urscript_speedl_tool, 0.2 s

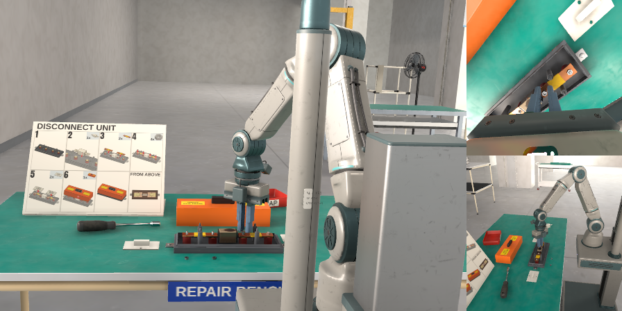R 47 436 1315, 0 100 -1, 85 0 -53, 13. Base. Camera 1339, 1 18 98, 100 -4 0

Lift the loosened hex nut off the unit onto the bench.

speedl(in_tool([0.004, 0.016, 0.000, 0.01, 0.00, 1.95]), a=5)
rq_move(225)
set_base([0.000, 0.000, 0.00])
